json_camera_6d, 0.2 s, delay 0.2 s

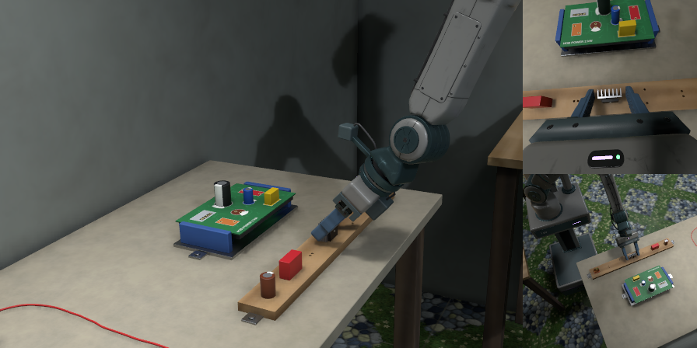R 112 85 1087, -55 61 57, 49 -31 81, 57. Camera 490, -4 -94 -34
{"arm": {"position": [0.112, 0.085, 1.087], "rotation": [-0.677, -0.724, 0.132, 0.495, -0.314, 0.810], "gripper": 0.057}}

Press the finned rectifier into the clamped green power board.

{"arm": {"position": [0.112, 0.086, 1.086], "rotation": [-0.676, -0.724, 0.133, 0.495, -0.314, 0.810], "gripper": 0.017}}
